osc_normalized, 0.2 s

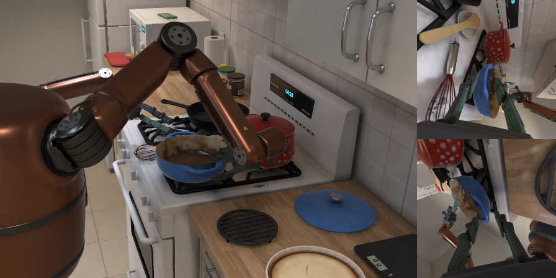R 488 -374 1056, 36 72 -59, -44 -43 -79, 46. L 729 -47 1046, 6 -93 -35, -35 -35 87, 46. Camera -757 -950 1758, 82 40 -41, 44 -90 1

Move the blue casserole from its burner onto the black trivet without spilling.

[0.056, 0.115, -0.093, 0.000, 0.000, 0.000, 0.34, 0.011, -0.171, -0.071, 0.000, 0.000, 0.000, 0.33]
